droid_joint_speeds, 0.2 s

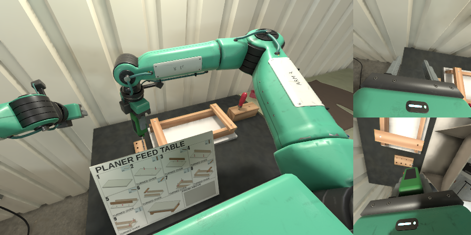R joints 104 23 -97 106 -78 83 149, 520 -19 279, 1 4 -100, -93 -37 -2, 42. L joints 100 51 -102 120 -132 70 79, 644 213 281, 72 0 -70, -1 -100 0, 60. Torso joints 710. Base. Head -20 45. Camera 133 -26 664, 66 -25 -70, -35 -94 0

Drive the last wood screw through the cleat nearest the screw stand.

[0.16, 0.40, 0.17, 0.24, 0.14, 0.08, -0.19, 0.71, 0.00, 0.01, 0.00, 0.00, 0.00, -0.01, 0.00, 0.45, 0.000, 0.000, 0.000, 0.00, 0.00, 0.00]
